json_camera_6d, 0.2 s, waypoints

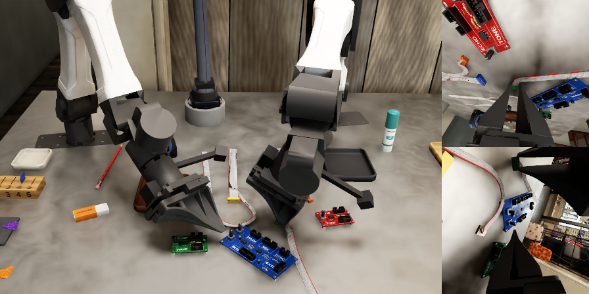R -2 132 782, 56 79 -24, 51 -56 -65, 0. L 113 125 821, -34 66 67, -41 55 -73, 16. Camera 550, 0 -86 -52
{"right": {"position": [-0.002, 0.132, 0.782], "rotation": [0.651, -0.236, 0.722, 0.514, -0.562, -0.648], "gripper": 0.000}, "left": {"position": [0.113, 0.125, 0.821], "rotation": [0.850, 0.520, -0.085, -0.407, 0.545, -0.733], "gripper": 0.016}}

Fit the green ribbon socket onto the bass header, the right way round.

{"right": {"position": [-0.003, 0.129, 0.783], "rotation": [0.648, -0.238, 0.724, 0.522, -0.552, -0.650], "gripper": 0.000}, "left": {"position": [0.114, 0.114, 0.811], "rotation": [0.849, 0.520, -0.096, -0.413, 0.537, -0.736], "gripper": 0.006}}
